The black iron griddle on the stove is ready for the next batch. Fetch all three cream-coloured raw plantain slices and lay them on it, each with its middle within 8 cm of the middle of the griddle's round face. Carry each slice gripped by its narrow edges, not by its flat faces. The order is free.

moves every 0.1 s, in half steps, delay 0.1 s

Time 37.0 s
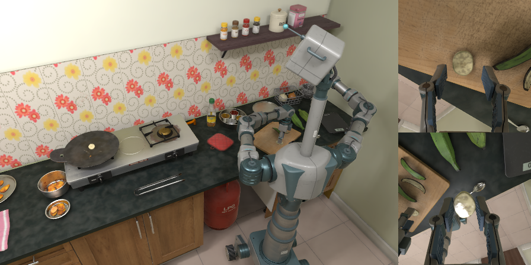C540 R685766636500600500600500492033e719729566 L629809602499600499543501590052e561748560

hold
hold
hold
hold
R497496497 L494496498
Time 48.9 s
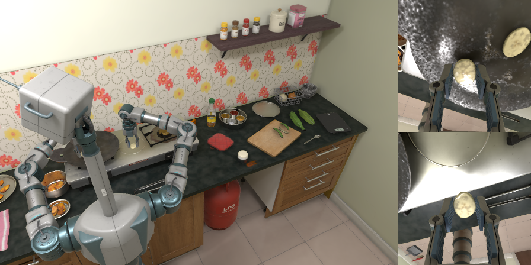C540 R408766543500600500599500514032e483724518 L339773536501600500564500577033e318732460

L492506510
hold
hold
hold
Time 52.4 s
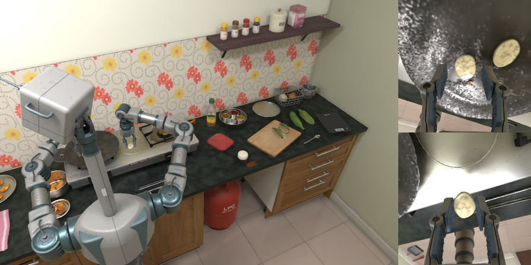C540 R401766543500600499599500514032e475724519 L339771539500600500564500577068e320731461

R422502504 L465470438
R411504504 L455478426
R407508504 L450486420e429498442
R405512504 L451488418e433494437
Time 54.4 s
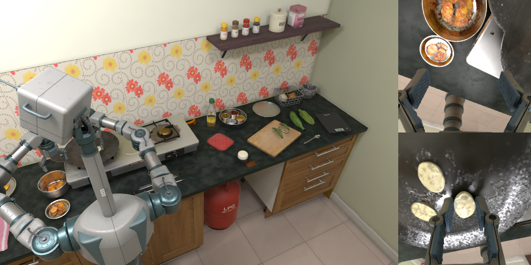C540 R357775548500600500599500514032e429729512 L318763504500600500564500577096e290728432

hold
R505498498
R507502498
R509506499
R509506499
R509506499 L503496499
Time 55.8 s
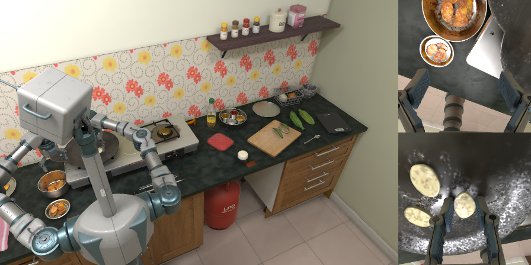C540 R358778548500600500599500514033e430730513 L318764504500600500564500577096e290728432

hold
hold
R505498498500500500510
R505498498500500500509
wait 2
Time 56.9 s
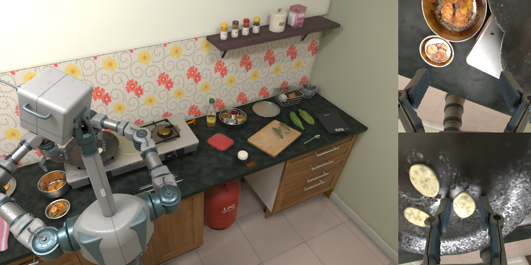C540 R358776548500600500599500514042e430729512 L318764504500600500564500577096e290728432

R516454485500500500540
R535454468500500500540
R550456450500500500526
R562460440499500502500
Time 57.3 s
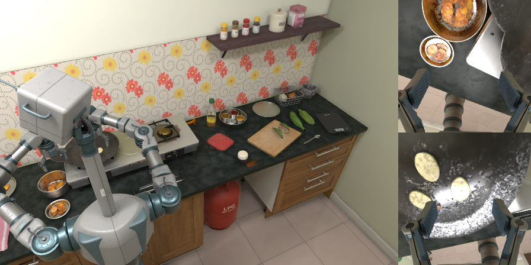C540 R363767543500600500599500514095e439724515 L318764504500600500564500577096e290728432

R566464435
R564470436
R557472444
R544480456
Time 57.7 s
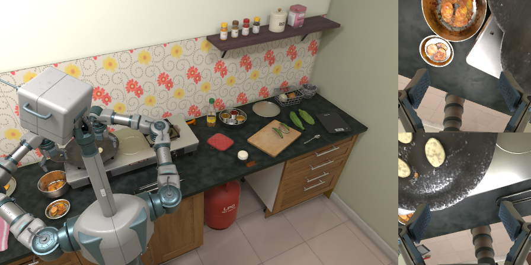C540 R376760530499600501599501514096e456720518 L318763504500600500564500577096e290728432

R528486470
R514492484
R506496494
hold
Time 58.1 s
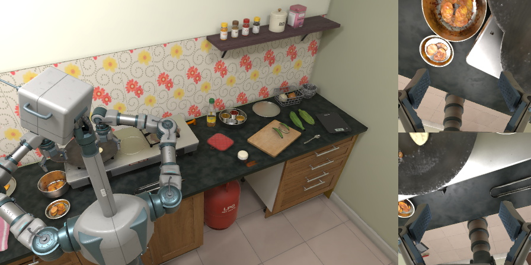C540 R381758524499600500599501514096e459719518 L318764504500600500564500577096e290728432

hold
hold
hold
hold
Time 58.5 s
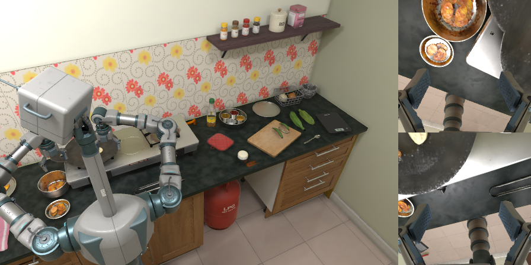C540 R381758524500600500599500514096e459719518 L318764504500600500564500577096e290728432

hold
hold
hold
hold
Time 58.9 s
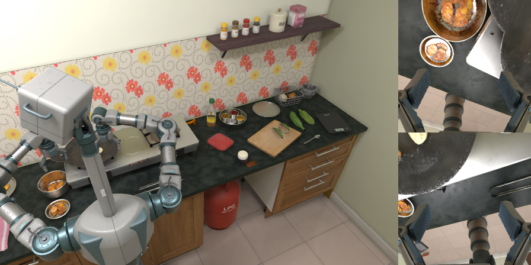C540 R381758524500600500599500514096e459719518 L318764504500600500564500577096e290728432

hold
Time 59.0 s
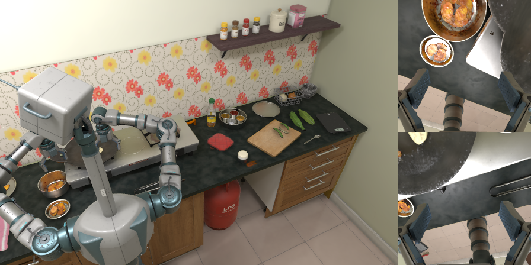C540 R381758524500600500599500514096e459719518 L318764504500600500564500577096e290728432

hold
R503496499
done
